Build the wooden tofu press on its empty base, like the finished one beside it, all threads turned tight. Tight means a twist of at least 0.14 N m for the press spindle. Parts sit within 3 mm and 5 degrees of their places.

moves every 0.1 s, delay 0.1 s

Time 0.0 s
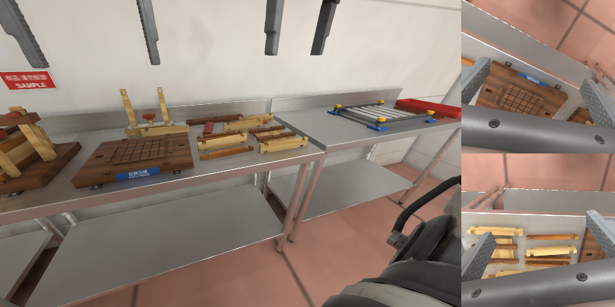C531 R528499334500600500415500447110e577474290 L459502310500600500415500447110e449474244 E468532

hold
R500498500 L500498500
R500494500e500494500 L500494500e500494500
R500488500e500487500 L500489500e500487500
R500483500e501482500 L500483500e500481499
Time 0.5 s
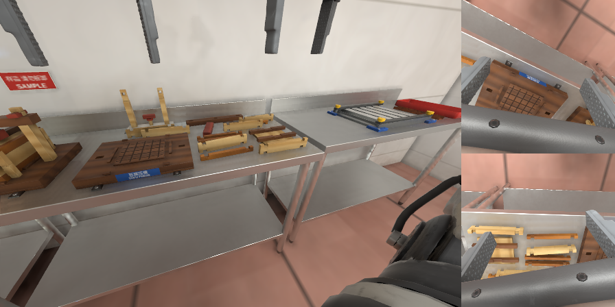C531 R528499334500600500415500447110e577474290 L459502310500600500415500447110e449474244 E468532

R500478500e500479500 L500478500e500480501
R500474500e498477500 L500473500e501481503
R500474500e498478500 L500474500e501481503
R500478500e499479500 L500478500e501480501
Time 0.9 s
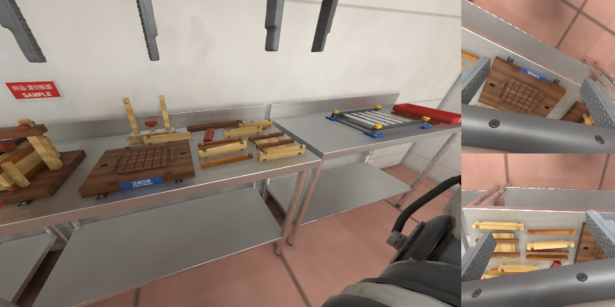C531 R528497334500600500415500447110e576474290 L459500310500600500415500447110e449474245 E468532

R500481500e501480500 L500481500e500479499
R500481500e501480500 L500481500e500479499
R500479500e500479500 L500479500e500479500
R500479500e500479500 L500478500e500479501
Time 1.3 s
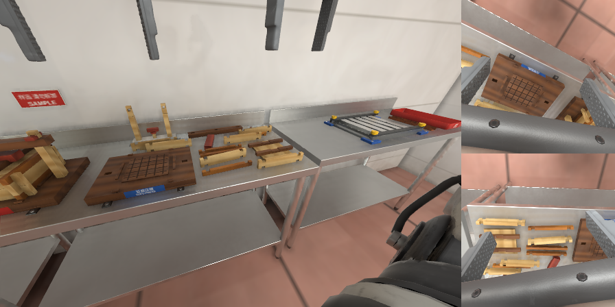C531 R528498334500600500415500447110e576474290 L459501310500600500415500447110e449474245 E468532

R500479500e500479500 L500479500e500479501
R500479500e500479500 L500479500e500479500
R500479500e500479500 L500480500e500479500
R500480500e500479500 L500480500e500479500
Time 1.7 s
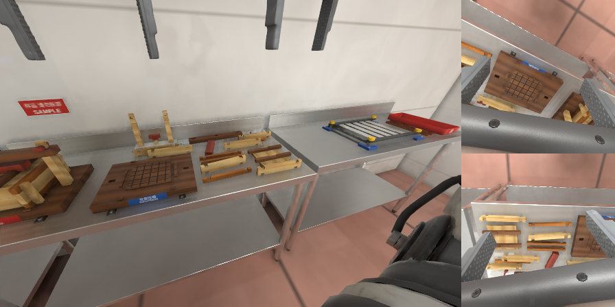C531 R528497334500600500415500447110e576474289 L459501310500600500415500447110e449474245 E468532

R500480500e500480500 L500480500e500479500
R500481500e501480500 L500480500e500479500
R500480500e500480500 L500480500e500479500
R500480500e500480500 L500480500e499479500
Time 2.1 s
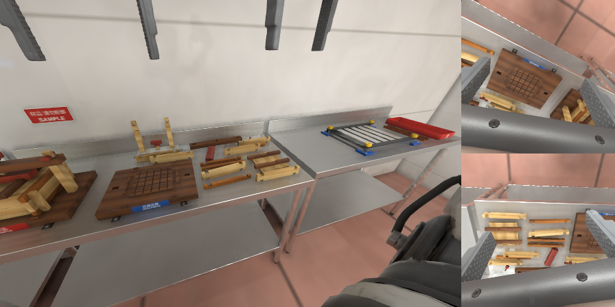C531 R528498334500600500415500447110e576474290 L459501310500600500415500447110e449474245 E468532

R500483500e502480500 L500483500e499478498
R500489500e503484500 L500489500e498480497
R500495500e502491500 L500495500e499489498
hold
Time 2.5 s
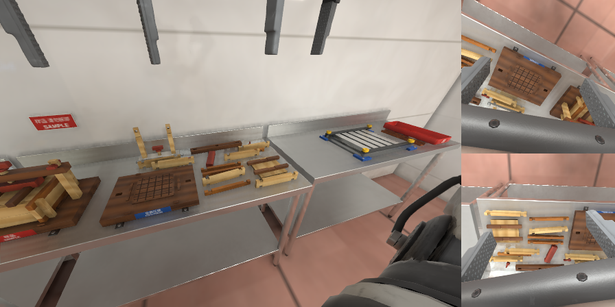C531 R528500334500600500415500447110e577474290 L459503310500600500415500447110e449474244 E468532

hold
hold
L500499500
E501500
E514504
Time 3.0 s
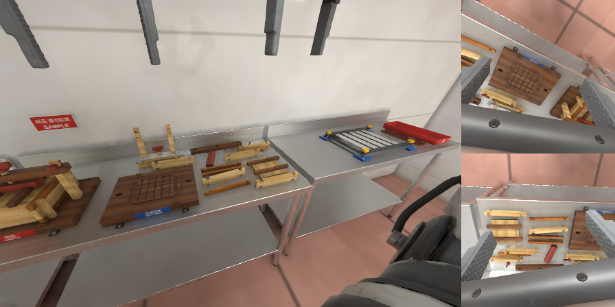C531 R528499334500600500415500447110e577474289 L459502310500600500415500447110e449474244 E468532

E539512
E565520
E577524
E565520
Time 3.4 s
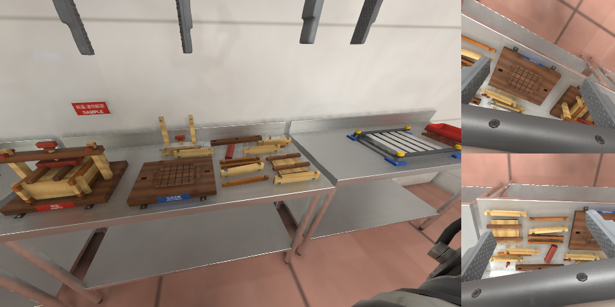C535 R550498326500600500406500466110e588473272 L478501317500600500406500466110e453472255 E480536

hold
hold
hold
hold
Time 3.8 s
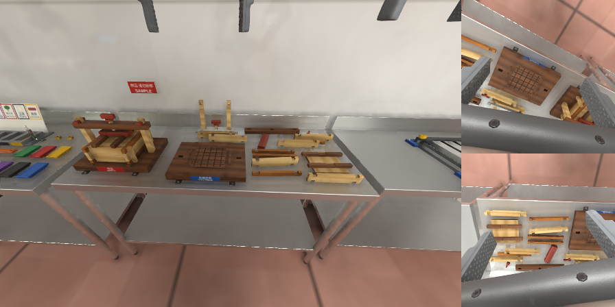C537 R563497319500600500402500479110e593472260 L490500320500600500402500479110e457471261 E488538

hold
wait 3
R503500500500501500500
R508500499501503500500
R513501498501506501500
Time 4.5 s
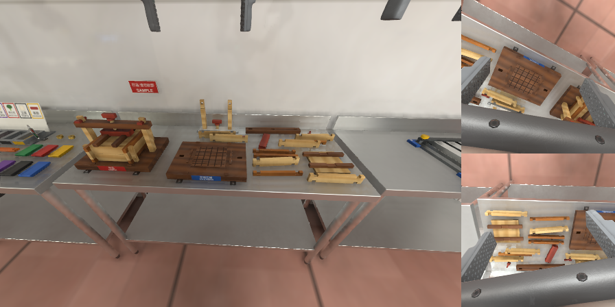C538 R565497318500600501402500481110e594472259 L490500320500600500402500479110e457471261 E488538

R519502496502509501500
R524503495502511502500
R528504494502513502500
R532507494502515503500
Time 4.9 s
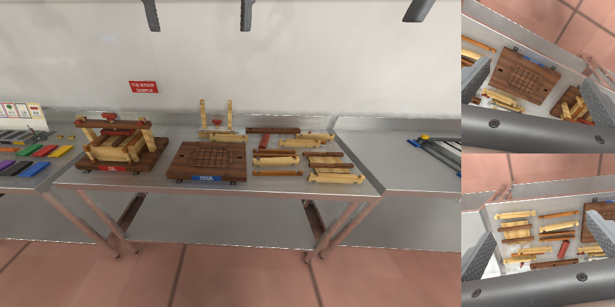C537 R574498316498600504400498497110e600476255 L490500320500600500402500479110e457471261 E488538

R534511492502516503500
R535515491502517504500
R535519491501518505500e522522483
R534523492500518505500
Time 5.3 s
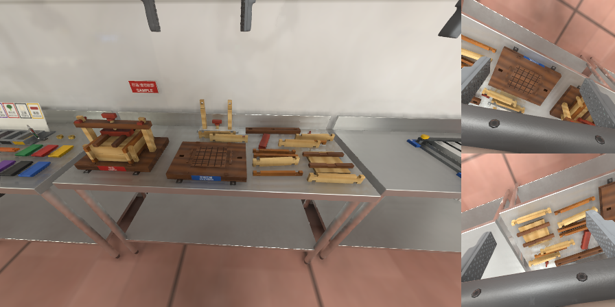C537 R587504313493599507402492519110e608482249 L490500320500600500402500479110e457471261 E488538

R531527494499518506500
R526532495499517506500
R521536498498516506500e522538496
R514538501498515506500e521541501
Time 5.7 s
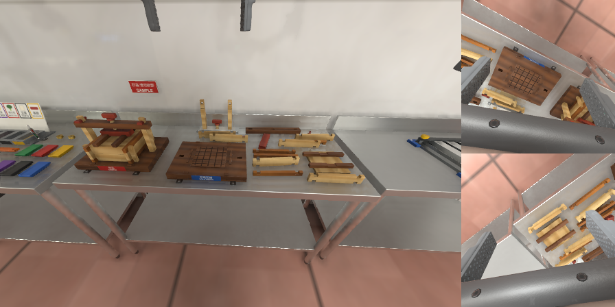C537 R601518311485598509413483546110e620499243 L490500320500600500402500479110e457471261 E488538

R506539505498513506500e517541506
R498538508497511505500e513539511
R490537512497510504500e510539517
R483535516497510504500e507537520
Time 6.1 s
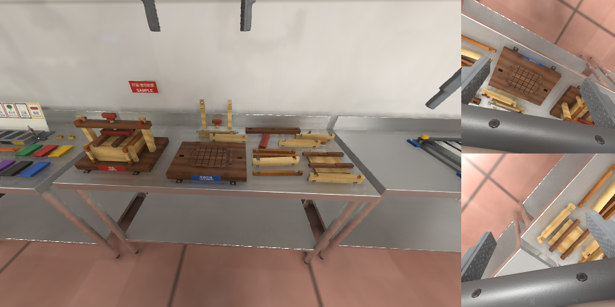C537 R601535314479597509424478562110e626516248 L490500320500600500402500479110e457471261 E488538

R477533518496512504500e503533526
R473532520493517504500e500527530
R470530520490521503500e496522531
R468527518489523502500e494517531
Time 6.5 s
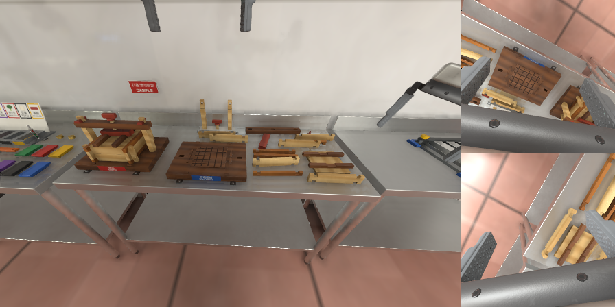C538 R589549322475597505443481580110e626528260 L490500320500600500402500479110e457471261 E488538

R467524516489523500500e492513530 Le500500500
R467520515491522499500e490508530
R466516515492522496500e489503530 Le501500500
R468515513493520495500e488500529
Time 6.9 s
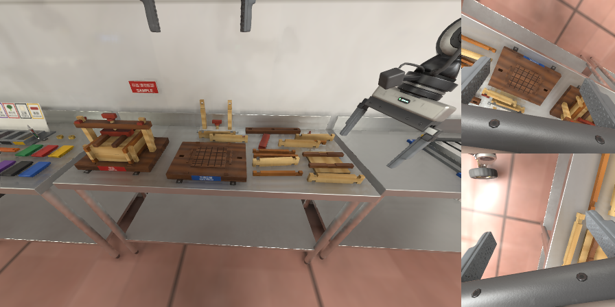C537 R575558329478597498471495596110e622533273 L490500320500600500402500479110e457471261 E488538

R472511511495519494500e488496524 Le500499499
R475510508496518494500e488494521
R478507507497516493500e488493520 Le500503501
R481506506498515493500e488492518
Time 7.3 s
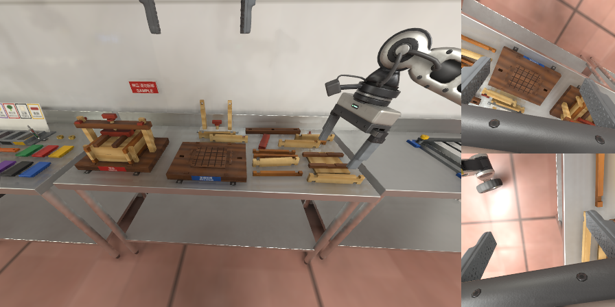C537 R564562333487599497497503600110e616530283 L490500320500600500402500479110e457471261 E488538

R485504506500514493500e490491514
R487503505501512494500e491491512
R490503504501510495500e492490509
R492502503501508495500
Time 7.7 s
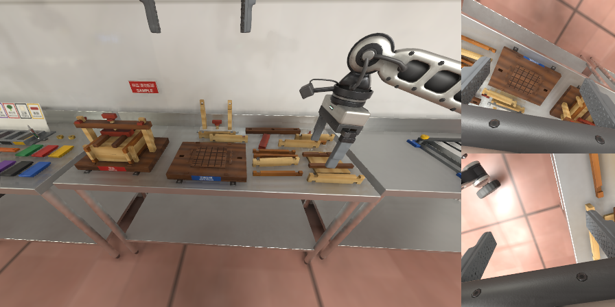C537 R558564335496600499516502599110e612526288 L490500320500600500402500479110e457471261 E488538

R495501502501506496500
R496500501501504498500
R498501500500502499500
R499500500500501499500
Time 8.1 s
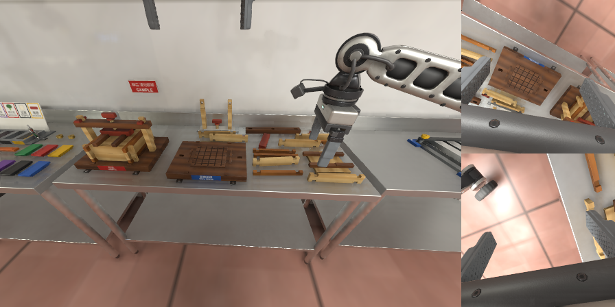C537 R556563336500600500522500597110e610525291 L490500320500600500402500479110e457472261 E488538

hold
hold
hold
B503500500
B512500499
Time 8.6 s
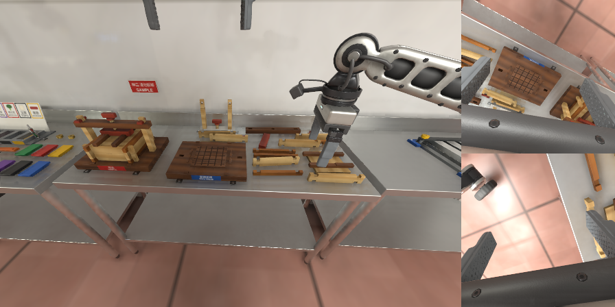C537 R556563336500600500523500597110e610525291 L490500320500600500402500479110e457472262 E488538

R500501501 B525500497
B538500495
B549500494
B557500493
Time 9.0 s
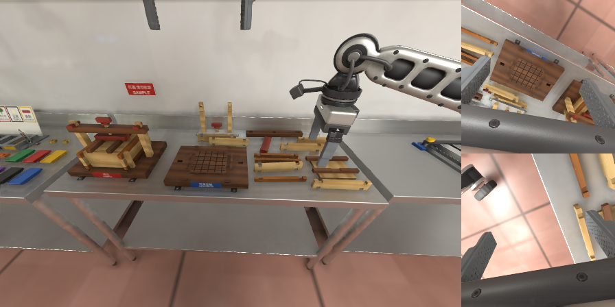C537 R556563336500600500523500597110e610525291 L490500320500600500402500479110e457472262 E488538

B562499493
B563499492
B562499492
B557500493
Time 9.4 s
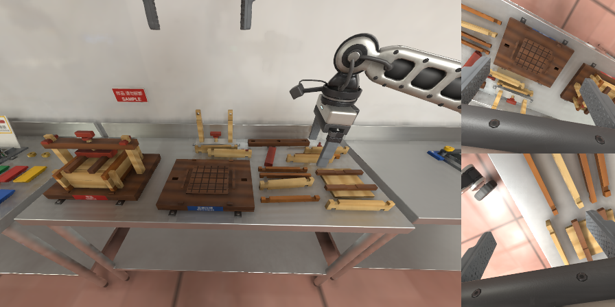C538 R556563336500600500523500597110e610525290 L490500320500600500402500479110e457472261 E488538

B550500494
B541500495
B530500497
B516500498
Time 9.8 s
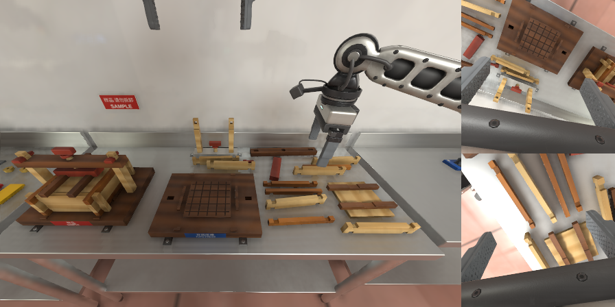C538 R556564336500600500523500597110e610524290 L490500320500600500402500479110e458472261 E488538

B504500503
B499500517
B499500535
R498500501 B500500550
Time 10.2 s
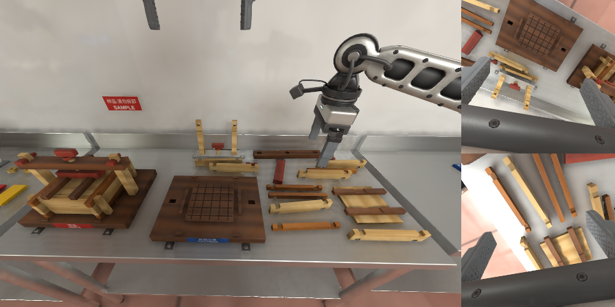C537 R556563336500600500523500597110e610525291 L490499320500600500402500479110e457472262 E488538

L498501502 B501500557
B501500555
R500500500 B500500545
B500500528
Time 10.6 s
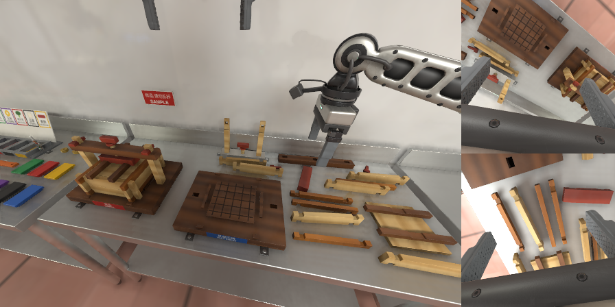C538 R556563336500600500523500597110e612524289 L490500320500600500402500479110e458472262 E488538

R501500500
R502500500
hold
hold
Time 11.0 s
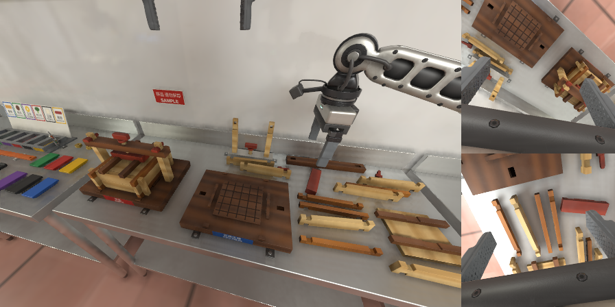C538 R556563336500600500523500597110e610525291 L490500320500600500402500479110e457472261 E488538

hold
E495502
E478507
E457514
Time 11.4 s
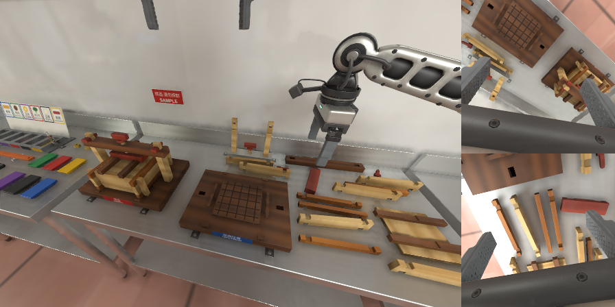C538 R554563337500600500520500598110e609524294 L488499320500600500403500477110e457471261 E487538

E446517
E456513
hold
hold
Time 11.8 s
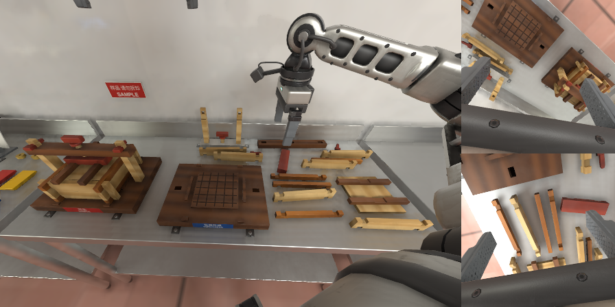C541 R532562346500600500501500600110e595523314 L471498317500600500409500459110e452470253 E476542

hold
hold
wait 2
R510512502500500500475
R520524505500500500460
